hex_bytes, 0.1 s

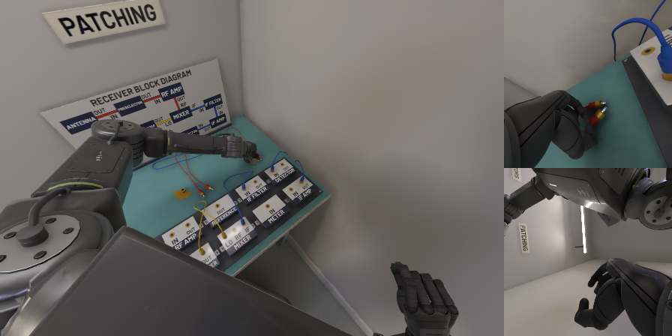R 259 364 64, -4 -8 100, -41 -91 -9, 12, tips 14 22 90, 14 57 91, 5 36 63, -8 34 55, -18 33 50. L -5 600 498, 3 100 6, -45 7 -89, 0, tips 15 -32 89, 17 -44 91, 6 -37 54, -9 -34 48, -18 -34 43. Base. Head 22 53. Camera 1450, 0 80 60, 100 0 0

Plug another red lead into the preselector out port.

800800800800800800D94800800800800800800800800800800800800800800800800800800800800800FFF800800800800800800800800800800800800800800800800800800800800
